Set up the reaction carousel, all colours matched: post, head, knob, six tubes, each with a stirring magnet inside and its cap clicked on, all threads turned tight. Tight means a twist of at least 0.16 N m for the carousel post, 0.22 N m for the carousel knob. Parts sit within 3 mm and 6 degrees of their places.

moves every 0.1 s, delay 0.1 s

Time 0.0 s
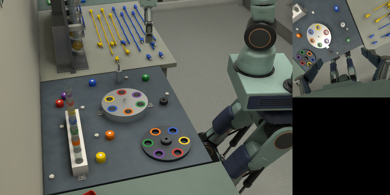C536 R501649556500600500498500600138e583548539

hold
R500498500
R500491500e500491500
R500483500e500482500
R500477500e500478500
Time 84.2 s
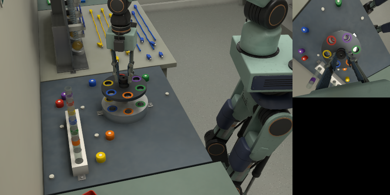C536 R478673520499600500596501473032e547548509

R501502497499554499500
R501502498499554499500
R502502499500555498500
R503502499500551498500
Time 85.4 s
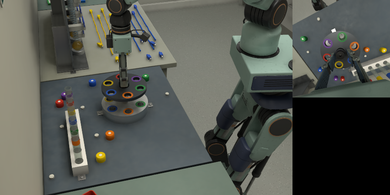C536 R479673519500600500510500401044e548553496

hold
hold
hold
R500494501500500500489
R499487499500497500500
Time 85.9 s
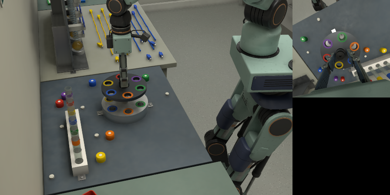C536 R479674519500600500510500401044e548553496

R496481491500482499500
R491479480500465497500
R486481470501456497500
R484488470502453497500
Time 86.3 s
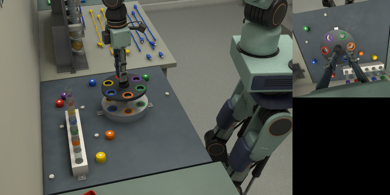C536 R476665514502600502543500410033e549551498

R484492469502453498500
R483494468503453498500
R483495468503454499500
R482496467503453499500
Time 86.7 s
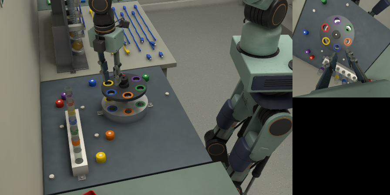C536 R469662500503600509592500460033e547554496

R483497468503454500500
R483498467503454501500
R482498467503453502500
R482498467503453502500
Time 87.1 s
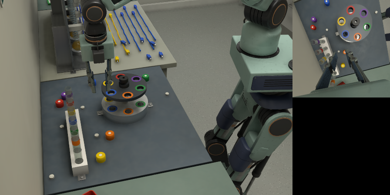C536 R461661486496599514596500529033e544558494

R482498467503453503500
R482499466502453503500
R482499466502453504500
R482500468501454504500
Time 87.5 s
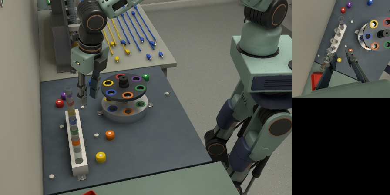C536 R453660471483598511554500584033e543561493

R483501467500454504500
R483503470500457504500
R488505478500468503500
R493505487499480502500
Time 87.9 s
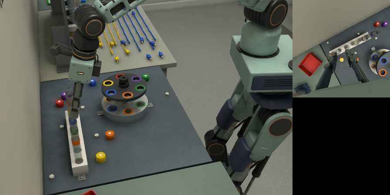C536 R446661458475597498491500600033e539563495

R497503494499489501500
R499502497500495501500
R500501499500498500500
hold
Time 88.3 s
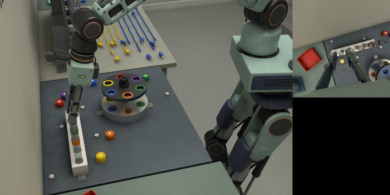C536 R444663455474596494476500597033e536565497

hold
hold
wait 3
R501505499
R502510498
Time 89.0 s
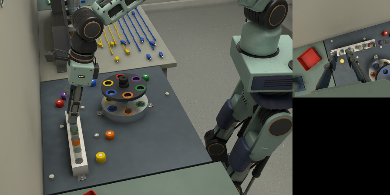C536 R444663455475597494476500597033e536565497

R502517498
R501520499
R501519500
R500513500
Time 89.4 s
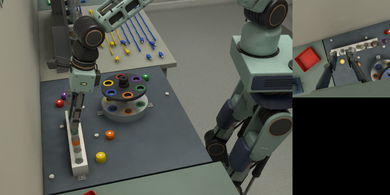C536 R445669454475597494476500597033e535567496

R500506500
hold
hold
R500499500500500500466
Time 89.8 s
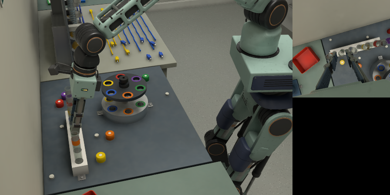C536 R445673454475597494476500597033e534568496

hold
hold
hold
hold
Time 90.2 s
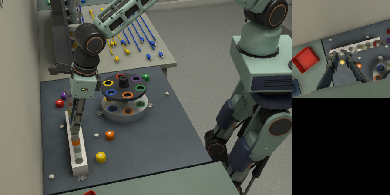C536 R445673454475597494476500597023e534568496

hold
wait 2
R500493500
R500485500
R501472501
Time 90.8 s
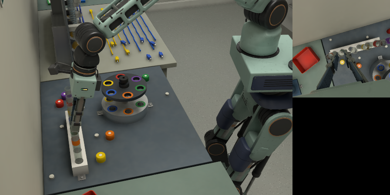C536 R445672454475597494476500597023e535568496

R503464504
R511461514
R521465525500500500500e525465515
R528471534
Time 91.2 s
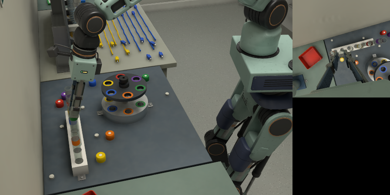C536 R447658457475597494476500597023e539560499

R531478537
R531484540
R532487541
R533489541
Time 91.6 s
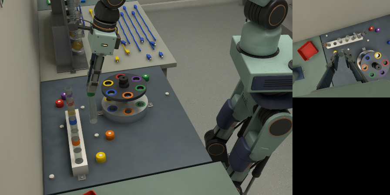C536 R460647473474596493476500597023e553544509

R534490541
R534491542
R533492542
R532493541
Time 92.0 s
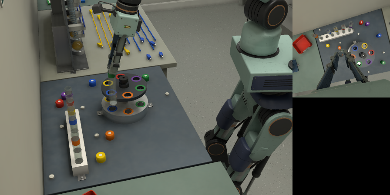C536 R475642491474596493476500597023e568533520

R533495541
R532498539
R528502534
R518506523
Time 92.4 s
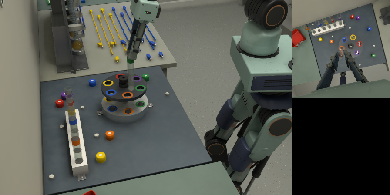C536 R489640508474596493476500597023e583528529

R508507512
R503506505
hold
R501501500
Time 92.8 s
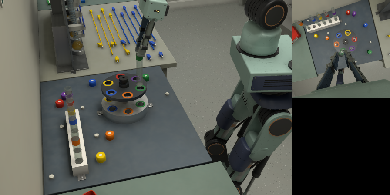C536 R495642515475597494476500597023e586527531

hold
hold
hold
hold
R500505501
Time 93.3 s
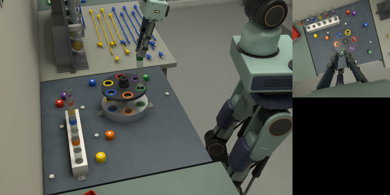C536 R495643515475597494476500597023e586527531

R500512501
R500519501
R500524500
R500532500
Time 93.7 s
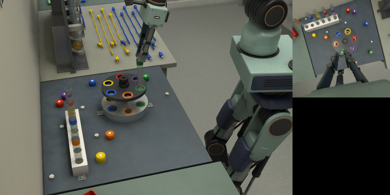C536 R495649516475597494476500597023e584528530

R500539500
R500537500
R500530500500500501500
R500522500
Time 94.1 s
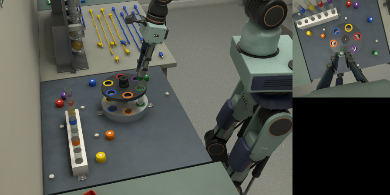C536 R495665516475597494476500597023e573531527

R500516500
R500509500
hold
hold
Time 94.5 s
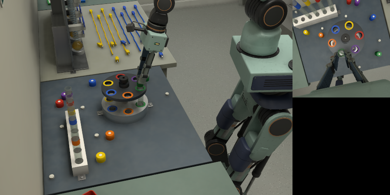C536 R495670516474596494476500597023e567533527

R500501500500500499512
hold
hold
hold
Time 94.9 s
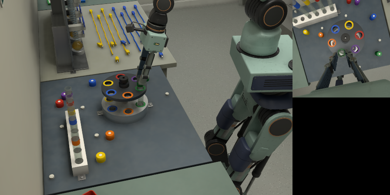C536 R495671516475597494476500597035e567533527

hold
hold
hold
R500493500
